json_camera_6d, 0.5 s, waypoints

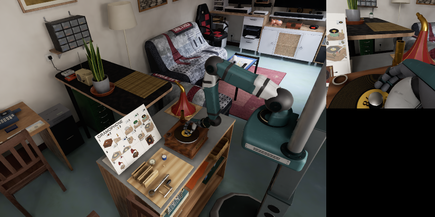R 166 155 1375, -55 74 39, -23 -58 78, 44, tips 15 19 124, 24 75 125, 7 80 125. Base. Camera 1107, -7 -79 -60
{"arm": {"position": [0.166, 0.155, 1.375], "rotation": [-0.805, -0.337, -0.489, -0.233, -0.577, 0.783], "gripper": 0.044, "thumb": [0.015, 0.019, 0.124], "index": [0.024, 0.075, 0.125], "middle": [0.007, 0.080, 0.125]}, "base": [0.000, 0.000, 0.000]}

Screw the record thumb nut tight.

{"arm": {"position": [0.162, 0.148, 1.369], "rotation": [-0.784, 0.218, -0.581, -0.608, -0.453, 0.652], "gripper": 0.043, "thumb": [0.015, 0.018, 0.125], "index": [0.024, 0.075, 0.125], "middle": [0.007, 0.076, 0.125]}, "base": [0.000, 0.000, 0.000]}
